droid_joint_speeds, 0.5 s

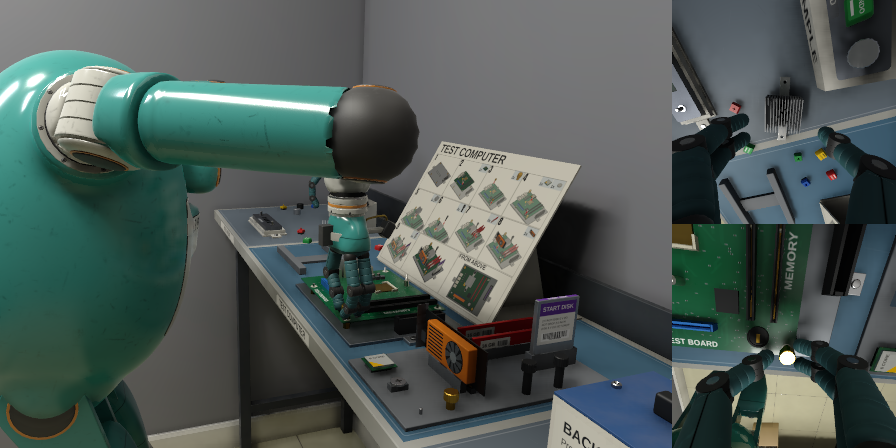R joints 81 67 -76 127 -96 81 -21, 359 -186 894, 0 -1 -100, 15 -99 1, 21, tips 0 -20 146, 12 18 147, -12 18 146. L joints 83 68 -72 70 -86 86 0, 554 397 938, -1 1 -100, 94 -33 -1, 75, tips 0 47 145, 12 -46 146, -12 -46 147. Torso joints 474. Base. Camera 45 -966 1223, 35 91 -23, 94 -35 2

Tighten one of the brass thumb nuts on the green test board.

[0.03, 0.01, -0.06, -0.01, 0.02, -0.04, -1.99, 0.83, 0.000, 0.000, 0.000, 0.000, 0.000, 0.000, 0.000, 0.000, 0.000, -0.01, -0.01, -0.01, -0.02, 0.00, 0.00, -0.01, 0.40, 0.000, 0.000, 0.000, 0.000, 0.000, 0.000, 0.000, 0.000, 0.000, 0.003, 0.000, 0.000, 0.000]
